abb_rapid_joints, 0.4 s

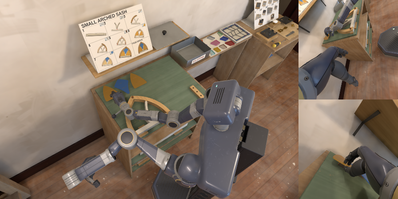R joints -18 42 7 34 -102 -43 105, 754 -181 50, 64 -36 -68, 59 -33 74, 5, tips 15 35 124, 24 54 125, 6 56 125, -9 40 59, -21 40 54. L joints 2 92 106 57 -79 -107 -141, 520 342 139, -1 0 -100, -9 100 0, 96, tips 15 12 123, 21 -106 124, 4 -106 125, -13 -107 122, -28 -104 102. Torso joints 598. Base. Camera 145 538 1314, 23 -53 -81, -89 -45 4
T_ROB_R: MoveAbsJ [-17.5,42.0,6.7,33.8,-102.3,-42.9,105.5], vmax, fine, tool0;
T_ROB_R: g_MoveTo 5.3;
T_ROB_R: Set_thumb [14.9,35.0,123.8];
T_ROB_R: Set_index [23.8,54.1,124.9];
T_ROB_R: Set_middle [6.2,56.5,125.0];
T_ROB_R: Set_ring [-9.4,39.9,59.3];
T_ROB_R: Set_little [-21.2,39.6,54.1];
T_ROB_L: MoveAbsJ [1.6,92.4,106.5,56.9,-78.6,-106.8,-140.8], vmax, fine, tool0;
T_ROB_L: g_MoveTo 96.0;
T_ROB_L: Set_thumb [15.1,12.0,123.1];
T_ROB_L: Set_index [21.1,-105.7,124.2];
T_ROB_L: Set_middle [4.0,-106.2,125.3];
T_ROB_L: Set_ring [-12.5,-106.9,121.5];
T_ROB_L: Set_little [-28.1,-104.4,102.2];
Set_torso [598.3];
Set_base [0.0,0.0,0.0];

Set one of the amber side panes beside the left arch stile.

T_ROB_R: MoveAbsJ [-17.9,40.8,6.3,38.4,-101.9,-43.4,103.6], vmax, fine, tool0;
T_ROB_R: g_MoveTo 0.0;
T_ROB_R: Set_thumb [17.0,53.8,116.2];
T_ROB_R: Set_index [21.8,45.2,121.3];
T_ROB_R: Set_middle [5.8,44.3,119.2];
T_ROB_R: Set_ring [-9.9,41.3,57.0];
T_ROB_R: Set_little [-21.4,41.4,51.0];
T_ROB_L: MoveAbsJ [1.5,92.5,106.5,57.1,-78.6,-106.8,-141.0], vmax, fine, tool0;
Set_base [0.0,-0.2,0.0];
